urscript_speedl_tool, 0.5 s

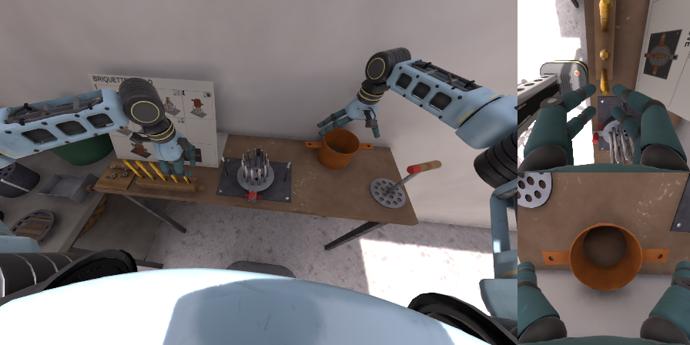R 306 432 438, 0 100 1, -100 0 5, 112, tips 19 -91 115, 19 94 113, -19 94 113, -19 -93 114. L -223 427 291, 0 100 0, 11 0 99, 21, tips 18 19 131, 19 -18 131, -19 -19 131, -19 18 131. Base. Head 7 57. Camera 1368, 0 84 54, 100 0 0

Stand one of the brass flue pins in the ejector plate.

speedl(in_tool([0.000, 0.000, 0.000, 0.00, 0.00, 0.00]), a=5) # right
rq_move(0) # right
set_thumb([0.000, 0.000, 0.000]) # right
set_index([0.000, 0.000, 0.000]) # right
set_middle([0.000, 0.000, 0.000]) # right
set_ring([0.000, 0.000, 0.000]) # right
speedl(in_tool([0.005, 0.000, 0.001, 0.00, 0.00, 0.00]), a=5) # left
rq_move(227) # left
set_thumb([0.000, -0.009, -0.001]) # left
set_index([0.000, 0.009, -0.001]) # left
set_middle([0.000, 0.011, 0.001]) # left
set_ring([0.000, -0.012, -0.001]) # left
set_base([0.000, 0.000, 0.000])
set_head([0.00, 0.00])
